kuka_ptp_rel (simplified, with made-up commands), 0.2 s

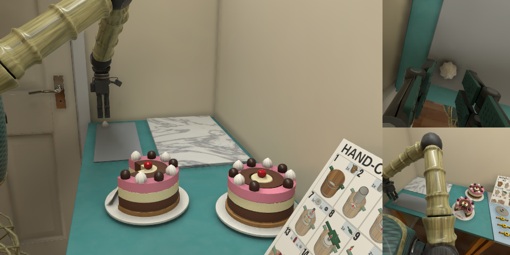R joints 124 -1 57 102 124 56 101, 599 218 58, -1 0 -100, -34 -94 0, 39. Torso joints 593. Camera 105 -1199 481, 53 79 -32, 83 -56 2

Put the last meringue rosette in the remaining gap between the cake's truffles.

PTP_REL {A1 0.04, A2 0.21, A3 -0.15, A4 0.32, A5 -0.14, A6 -0.17, A7 0.04}
